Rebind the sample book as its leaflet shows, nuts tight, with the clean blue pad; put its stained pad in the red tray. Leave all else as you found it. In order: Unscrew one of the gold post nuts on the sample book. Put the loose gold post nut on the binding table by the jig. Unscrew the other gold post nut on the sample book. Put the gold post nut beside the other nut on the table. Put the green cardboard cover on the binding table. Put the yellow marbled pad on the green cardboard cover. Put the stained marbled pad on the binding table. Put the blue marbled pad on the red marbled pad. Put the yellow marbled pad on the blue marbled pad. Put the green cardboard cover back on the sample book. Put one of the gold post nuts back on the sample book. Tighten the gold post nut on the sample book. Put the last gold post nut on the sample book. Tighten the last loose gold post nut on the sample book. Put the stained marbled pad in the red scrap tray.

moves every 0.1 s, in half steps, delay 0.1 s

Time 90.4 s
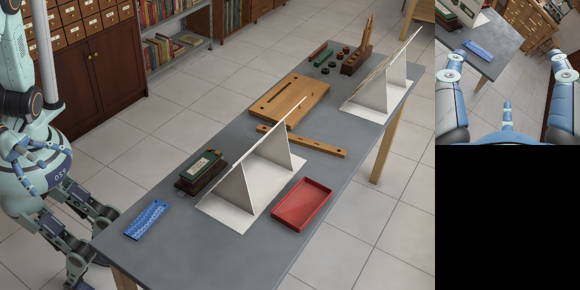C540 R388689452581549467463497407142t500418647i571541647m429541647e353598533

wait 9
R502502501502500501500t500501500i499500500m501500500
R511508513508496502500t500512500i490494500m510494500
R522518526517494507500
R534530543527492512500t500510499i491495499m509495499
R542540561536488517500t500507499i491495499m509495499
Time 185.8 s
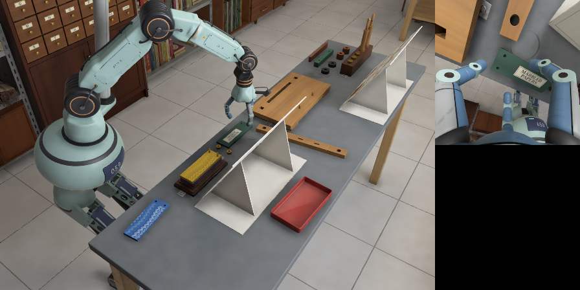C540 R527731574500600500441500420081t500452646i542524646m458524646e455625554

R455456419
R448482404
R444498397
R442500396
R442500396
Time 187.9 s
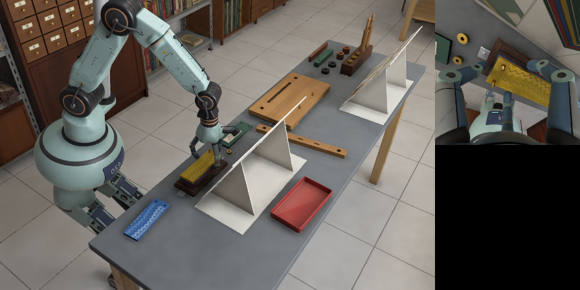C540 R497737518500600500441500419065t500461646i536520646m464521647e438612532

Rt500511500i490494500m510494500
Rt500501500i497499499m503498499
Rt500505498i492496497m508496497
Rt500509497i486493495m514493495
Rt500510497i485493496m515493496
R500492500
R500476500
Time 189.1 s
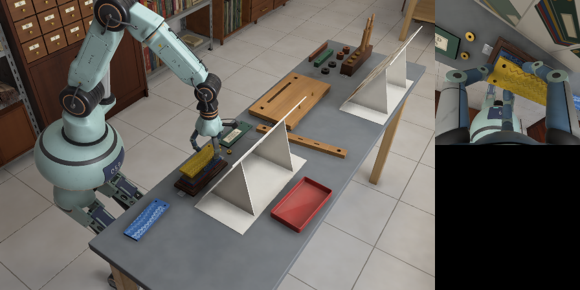C540 R497729518500600500441500419057t500465646i533518646m467518646e433609533

hold
hold
R509488516
R521478536
R537482566i485494496m515495496
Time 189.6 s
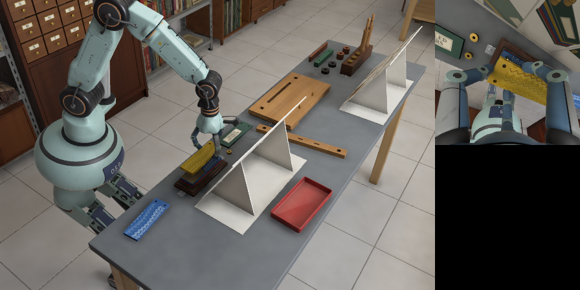C540 R499727522500600500441500419057t500465646i533518646m467518646e433609534

R549492590
R558498604
R559500605
R559500605
R558500607
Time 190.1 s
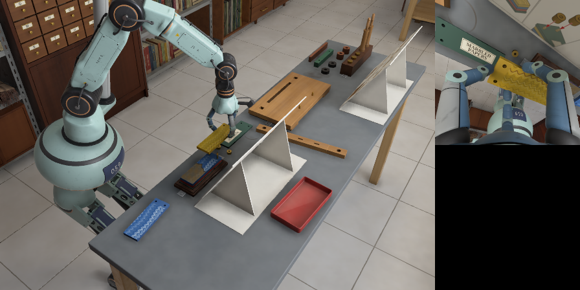C540 R514726549500600499441499419057t500465646i533518646m467519646e442614543

R557502606502500501500
R558506604
R552534589
R542562573i484495496
R525576543
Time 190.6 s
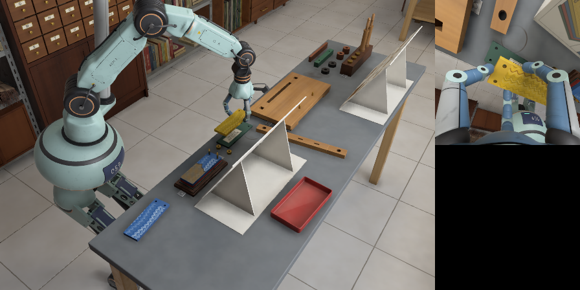C540 R528733574499600499441499419057t500465646i533518646m467519646e456626554

R509574516
R502550501
R499526497
hold
hold
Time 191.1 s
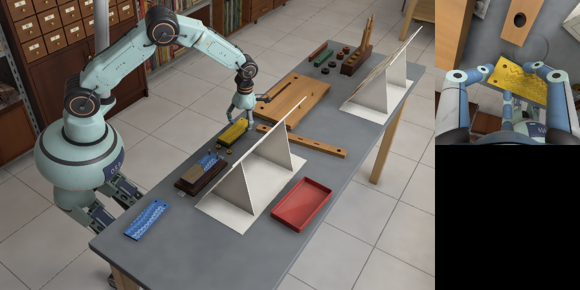C540 R529744576499600500441500419057t500466646i533519646m467519646e461632556

R500500500
Rm516495496
hold
R500504500
R500508500
R500512500
R500510500
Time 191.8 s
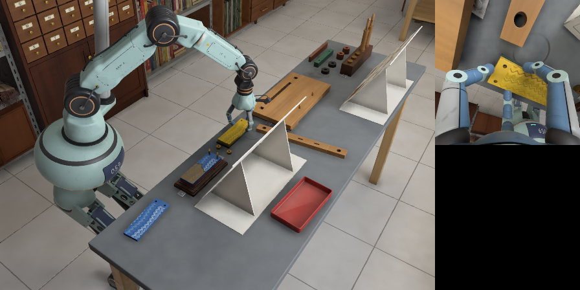C540 R529745576499600500441500419057t500466646i533519646m467519646e461633556

R500498500
Rt500506499i484495496
R500500500
hold
hold
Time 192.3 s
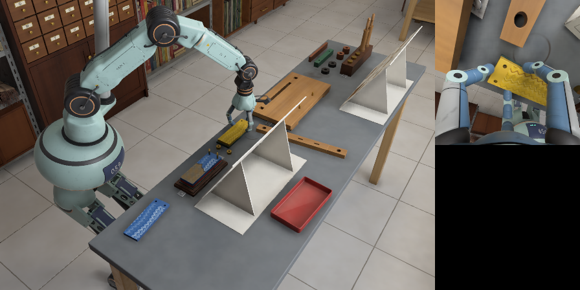C540 R529745576499600500441500419059t500465646i534519646m467520646e461633556

hold
Rt500505499i488497497m512496497
Rt500502499i496499499m504499499
Rt500499500i501500500m499501500
Rt500497500i502501500m497501500
Rt500495500i504502500m496502500
Rt500487500i509506500m491505500
Rt500490500i507505500m494504500
Ri504503500
hold
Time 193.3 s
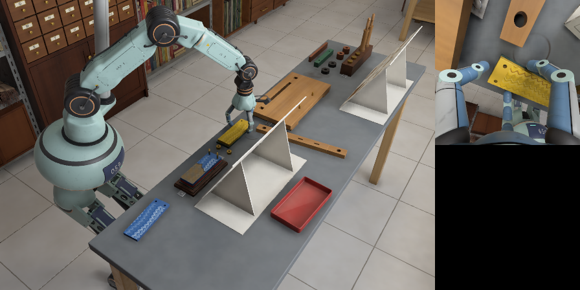C540 R529745576499600500441500419078t500454646i541524646m459524647e461633556

hold
R500498500
R500488500
R500470500
R500444500
R496424495
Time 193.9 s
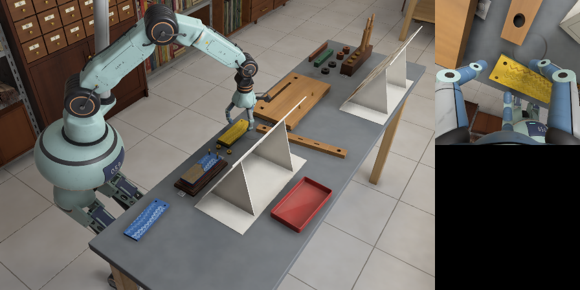C540 R529739576500600500441500419080t500453646i542524646m458524646e459629556

R481426467
R464440435
R452464413
R448486404
R443498399
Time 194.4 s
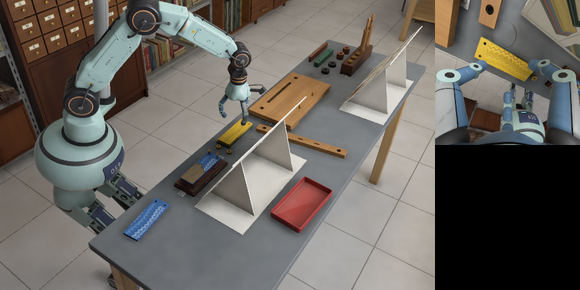C540 R520726559500600500441500419080t500453646i542524646m458524646e447617547

R443500399
R443500399
R442500396
R443502399
R446504403
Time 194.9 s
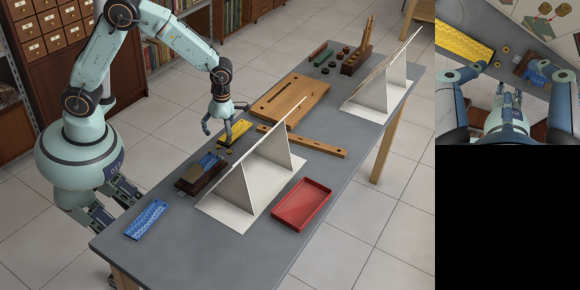C540 R504726531500600501441501419080t500453646i542524646m458524646e435610537

R456518422
R470532443
R486536472
R496536491
R500536500498500499500
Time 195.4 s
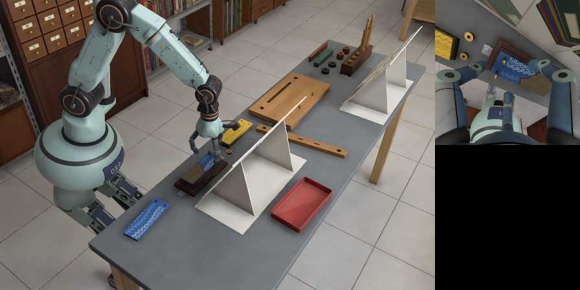C540 R497733518499600501441500419080t500453646i542524646m458524646e436611532

R500534500
R500528500
R500520500
hold
hold
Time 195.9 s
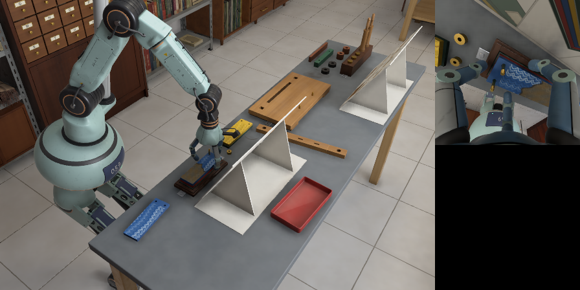C540 R497740518500600500441500419080t500453646i542524646m458524646e439613531

R500500500
hold
Rt500506500i495497500m505497500
Rt500512500i490494500m510494500
Rt500512500i490494500m510494500
Rt500511500i490494500m510494500
Rt500502501i499500500m501499500
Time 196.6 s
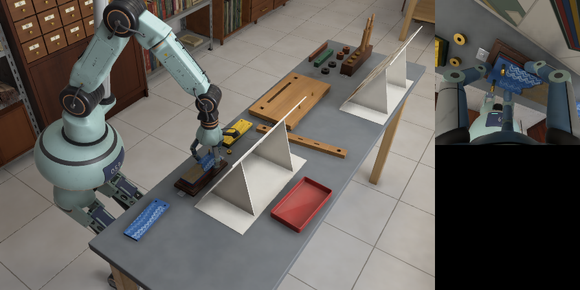C540 R497740518500600500441500419061t500463646i534520647m466520647e439613531

Rt500503499i494497498m506497498
Rt500507497i488494496m512494496
Rt500510496i485492495m515492495
R500498500i486493496
R500488500t500509498
R500476500m514494496
R500468500
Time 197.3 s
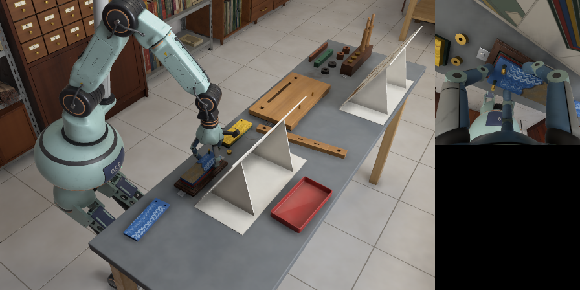C540 R497737518500600500441500419057t500465646i533518646m467518646e438612532

R500464500i486494496
R500466500
R500468500
R500480500
R500494500
